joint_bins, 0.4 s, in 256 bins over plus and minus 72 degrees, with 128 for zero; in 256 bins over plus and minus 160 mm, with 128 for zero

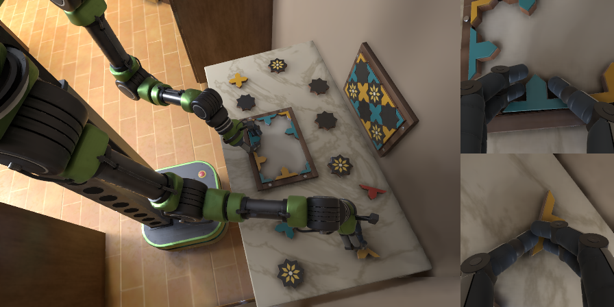R joints 19 18 83 19 -66 82, 673 -449 860, 39 -55 -74, -52 -79 31, 0, tips 0 -7 143, 12 2 143, -12 12 146. L joints -41 -8 114 10 -64 102, 465 -48 870, 67 7 -74, -16 -96 -23, 23, tips 0 21 145, 12 -18 146, -12 -21 147. Torso joints 624. Camera 382 -495 1670, -2 46 -89, 98 -18 -12

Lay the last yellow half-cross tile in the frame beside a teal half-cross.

118 135 118 96 139 179 0 128 126 129 128 129 129 128 129 129 127 127 129 127 128 129 48 128 128 128 128 128 128 128 128 128 128
